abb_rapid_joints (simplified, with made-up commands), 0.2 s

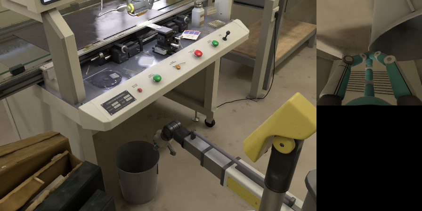R joints -35 98 96 -3 -54 -57, 691 439 299, 50 30 -81, -14 95 27, 0, tips 0 -7 147, 6 3 146, -4 2 146. Torso joints 18. Camera -555 480 1432, 82 -4 -58, -6 -100 -3
MoveAbsJ [-35.1,97.5,95.6,-2.8,-54.3,-57.4], v10, fine, tool0;
g_MoveTo 0.0;
Set_thumb [0.0,-7.2,146.8];
Set_index [6.1,3.4,145.8];
Set_middle [-3.8,2.0,145.5];
Set_torso [18.1];

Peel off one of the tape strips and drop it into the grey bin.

MoveAbsJ [-35.2,94.0,92.0,-3.0,-52.1,-57.2], v80, fine, tool0;
Set_thumb [0.0,-2.2,144.5];
Set_index [0.9,-1.4,142.5];
Set_middle [1.5,-1.1,142.6];
